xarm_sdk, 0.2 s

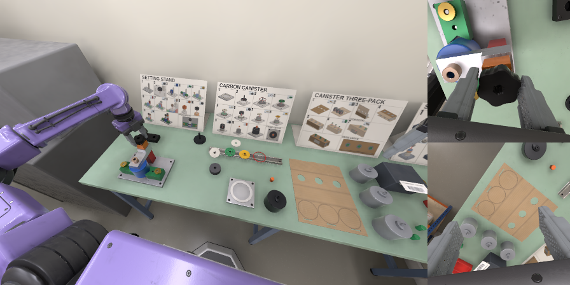R 353 -330 417, 0 0 -100, 64 77 0, 94. L 455 442 182, 0 0 -100, 95 -31 0, 49. Base. Camera 126 19 648, 63 16 -76, 24 -97 0
right.set_servo_cartesian([352.6, -329.9, 417.1, -180.0, 0.0, 139.9])
right.set_gripper_position(850)
left.set_servo_cartesian([455.3, 442.2, 182.4, 179.9, 0.1, 72.0])
left.set_gripper_position(441)
base.move(0.0, 0.0, 0.0)

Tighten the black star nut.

right.set_servo_cartesian([351.9, -329.7, 417.4, -180.0, 0.0, 139.9])
left.set_servo_cartesian([454.3, 443.0, 183.4, 180.0, 0.1, 36.5])
left.set_gripper_position(350)
